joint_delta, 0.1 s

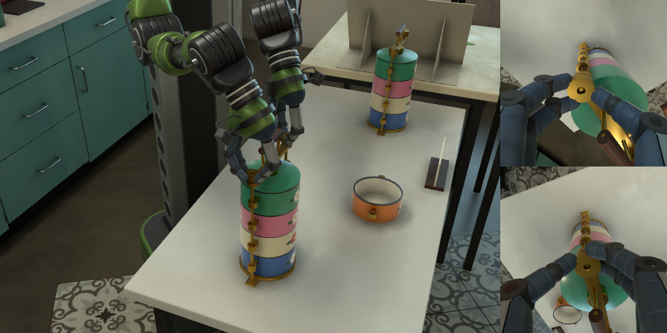R joints 0 32 79 18 -76 153, 712 -185 284, 0 0 -100, -88 -48 0, 13, tips 0 -15 143, 12 10 144, -12 20 147. L joints -31 28 86 -19 -79 -153, 616 -61 283, 0 0 -100, 100 -2 0, 13, tips 0 15 144, 12 -19 146, -12 -10 145. Torso joints 712. Base. Camera 1447 -548 842, -75 37 -55, 44 90 0

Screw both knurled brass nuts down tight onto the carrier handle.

R499498503500500501487t500518492i500495497m500474489 L500497507501498498488t500481492i500523491m500507497 B500500500
